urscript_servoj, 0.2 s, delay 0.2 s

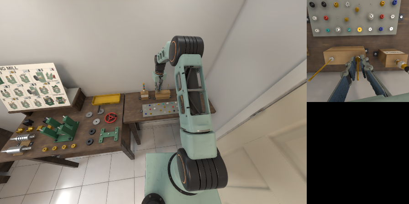R joints -4 53 6 76 -7 51 -9, 630 79 98, 1 0 -100, -34 94 0, 15. Torso joints 415. Base. Camera -4 134 734, 62 -1 -79, -2 -100 0
servoj([-0.0623, 0.9264, 0.1123, 1.3207, -0.1135, 0.8914, -0.1503])
rq_move(228)
set_torso([0.415])
set_base([0.000, 0.000, 0.0000])

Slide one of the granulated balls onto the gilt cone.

servoj([-0.0626, 0.9291, 0.1120, 1.3191, -0.1136, 0.8908, -0.1502])
rq_move(200)
set_base([0.000, 0.000, 0.0001])
